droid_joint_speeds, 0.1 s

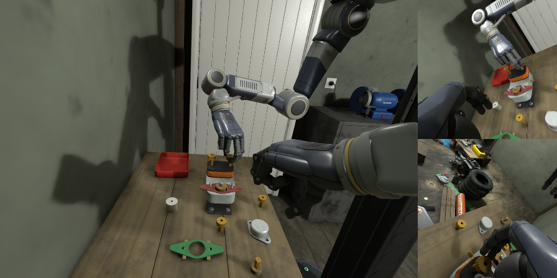R joints -7 27 -3 73 39 -106 -96, 428 -45 135, 0 0 -100, -42 91 0, 28, tips 16 25 125, 24 68 125, 7 69 125, -10 40 62, -22 40 56. L joints -82 -57 79 101 106 -58 -69, 398 246 221, 16 -27 -95, -47 82 -31, 55, tips 15 -12 124, 24 -82 125, 6 -82 126, -10 -40 66, -21 -39 60. Torso joints 780. Base. Camera 534 518 430, -6 -92 -39, -100 4 6

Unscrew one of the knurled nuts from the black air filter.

[-0.19, -0.74, 0.25, 0.97, -0.29, 0.99, 1.72, 0.70, 0.000, 0.000, 0.000, 0.000, 0.000, 0.000, 0.000, 0.000, 0.000, 0.001, -0.002, 0.012, 0.000, 0.000, 0.000, -0.01, 0.00, 0.01, -0.02, 0.01, -0.01, -0.01, 0.42, 0.000, 0.000, 0.000, 0.000, 0.000, 0.000, 0.000, 0.000, 0.000, 0.000, 0.000, 0.000, 0.000, 0.000, 0.000, 0.000, 0.000, 0.000, 0.00]
